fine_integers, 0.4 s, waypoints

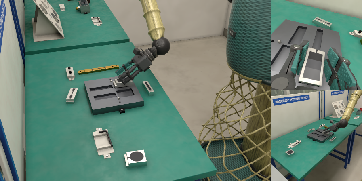R 709 -26 76, 83 14 -55, 11 -99 -8, 46. Camera 873 1239 852, -15 -82 -56, -98 18 0
70868,-2621,7610,-26532,-876,-14274,4554

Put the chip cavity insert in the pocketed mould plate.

70899,-2381,7138,-27333,-1409,-14138,3570
